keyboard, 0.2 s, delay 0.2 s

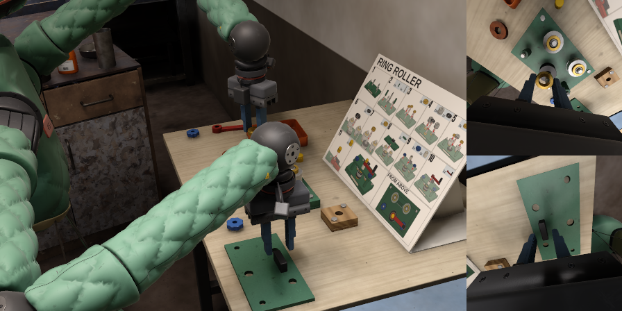R 37 641 853, 0 100 1, -96 0 -27, 32. L 7 545 1174, -1 100 1, 71 1 -70, 33. Camera 700, -4 46 89, 100 8 0

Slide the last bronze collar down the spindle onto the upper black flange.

L> a1 r2 s4 x10
